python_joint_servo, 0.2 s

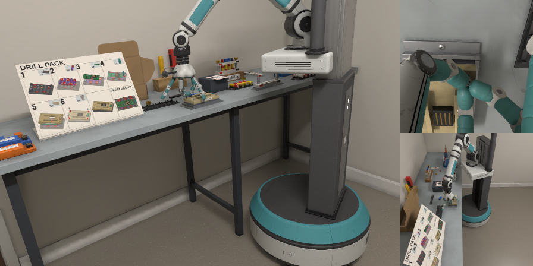R joints -42 38 100 0 42 114, 469 366 865, 0 0 -100, 30 -95 0, 3, tips 0 -9 133, 102 -33 139, 7 8 132, -6 6 133, -94 -31 143. Torso joints 668. Base. Camera -376 1472 1183, 54 -77 -34, -83 -55 -8
arm.servo_j([-0.728, 0.656, 1.751, 0.004, 0.730, 1.992])
arm.gripper.move(0.003)
arm.move_thumb(0.000, -0.009, 0.133)
arm.move_index(0.102, -0.033, 0.139)
arm.move_middle(0.007, 0.008, 0.132)
arm.move_ring(-0.006, 0.006, 0.133)
arm.move_little(-0.094, -0.031, 0.143)
torso.move(0.668)
base.move(0.000, 0.000, 0.000)

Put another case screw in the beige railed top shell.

arm.servo_j([-0.727, 0.662, 1.752, 0.005, 0.726, 1.990])
arm.gripper.move(0.000)
arm.move_thumb(0.000, -0.005, 0.130)
arm.move_index(0.102, -0.033, 0.138)
arm.move_middle(0.004, 0.004, 0.129)
arm.move_ring(-0.004, 0.006, 0.133)
